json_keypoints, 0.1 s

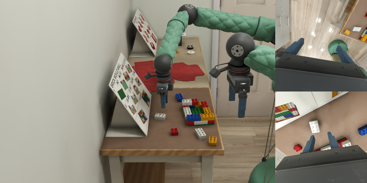R 773 121 76, -1 0 -100, -27 -96 0, 43. L 562 612 311, 0 0 -100, 0 -100 0, 110. Camera 870 1673 894, 2 -90 -43, -100 1 -6
{"right": {"points": [773.6, 121.1, 196.1, 781.3, 151.4, 76.0, 764.0, 90.3, 76.3]}, "left": {"points": [561.9, 612.4, 431.4, 561.7, 547.5, 311.3, 561.6, 677.5, 311.4]}}

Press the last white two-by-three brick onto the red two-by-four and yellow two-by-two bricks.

{"right": {"points": [794.5, 133.9, 170.4, 804.5, 164.1, 50.5, 784.1, 104.0, 50.4]}, "left": {"points": [561.4, 612.3, 431.4, 561.4, 547.4, 311.3, 561.2, 677.4, 311.5]}}
